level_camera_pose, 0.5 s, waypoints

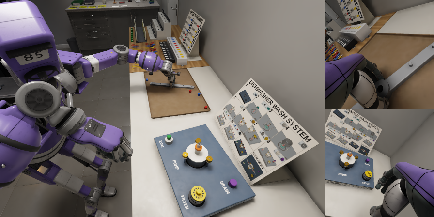R -136 398 260, 0 100 0, 99 0 -10, 39, tips 15 20 125, 24 74 126, 6 74 126, -10 40 66. L 64 711 1071, 0 100 0, -27 0 -96, 34, tips 15 -20 124, 24 -70 126, 7 -69 125, -10 -40 61. Base. Camera 730, 0 66 75, 100 1 0
R466600315500600500599500490039t500500500i500500500m500500500r500500500 L516678518500600500473500404034t500500500i500500500m500500500r500500500 B500500500

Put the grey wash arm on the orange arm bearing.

R466600315500600500599500490040 L517671512500600500473500404020t503478495i498512497m499510496r500499496
